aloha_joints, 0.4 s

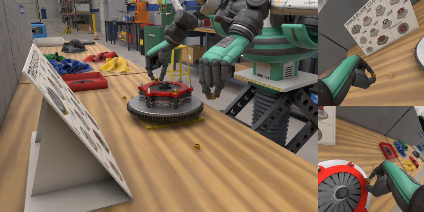R joints 129 22 -122 117 83 -87 137, 446 -83 119, -1 1 -100, 68 -74 -1, 9, tips 14 30 124, 15 63 126, 6 45 63, -10 43 56, -22 42 50. L joints 114 86 -102 134 63 -73 62, 447 288 159, 0 -2 -100, -98 -17 0, 1, tips 15 -36 124, 16 -59 125, 7 -45 63, -10 -43 56, -22 -42 51. Torso joints 231. Base. Camera 796 820 342, -35 -88 -32, -93 37 -1
[1.997, 1.501, -1.773, 2.335, 1.091, -1.272, 1.086, 0.01, 0.015, -0.036, 0.124, 0.016, -0.059, 0.125, 0.007, -0.045, 0.063, -0.010, -0.043, 0.056, -0.022, -0.042, 0.051, 2.259, 0.377, -2.122, 2.040, 1.449, -1.523, 2.386, 0.09, 0.014, 0.030, 0.124, 0.015, 0.063, 0.126, 0.006, 0.045, 0.063, -0.010, 0.043, 0.056, -0.022, 0.042, 0.050, 0.231, 0.000, 0.000, 0.000]

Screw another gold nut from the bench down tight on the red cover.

[1.996, 1.500, -1.773, 2.335, 1.089, -1.272, 1.088, 0.00, 0.016, -0.048, 0.120, 0.018, -0.046, 0.121, 0.007, -0.045, 0.063, -0.011, -0.042, 0.056, -0.021, -0.041, 0.051, 2.323, 0.691, -2.213, 2.265, 1.100, -1.081, 1.692, 0.09, 0.014, 0.030, 0.124, 0.015, 0.064, 0.126, 0.006, 0.042, 0.069, -0.010, 0.040, 0.061, -0.022, 0.040, 0.055, 0.232, 0.000, 0.000, 0.000]
